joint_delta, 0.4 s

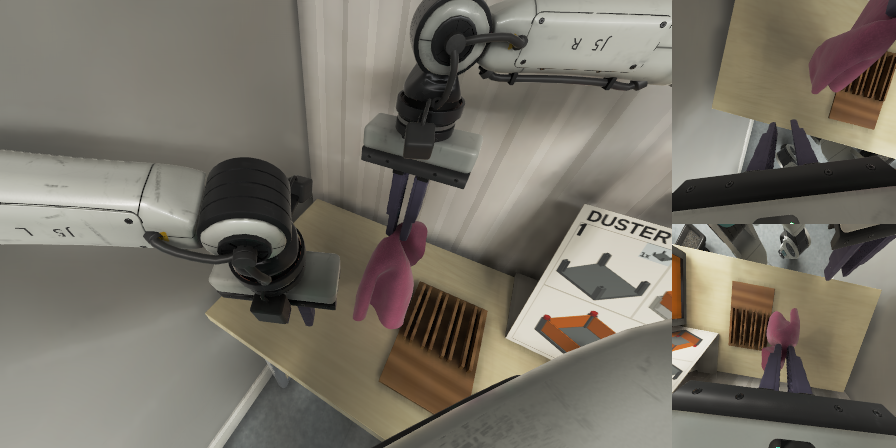R joints 117 56 -104 119 -73 90 -69, 380 -234 266, 0 0 -100, 77 64 0, 11. L joints 104 8 -101 113 -89 74 76, 341 -47 188, 14 -8 -99, -49 -87 0, 26. Torso joints 361. Base. Head -22 46. Camera 144 -30 581, 64 -26 -72, -38 -93 0

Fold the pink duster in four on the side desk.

R499526529535513523353497 B500500500 E499500
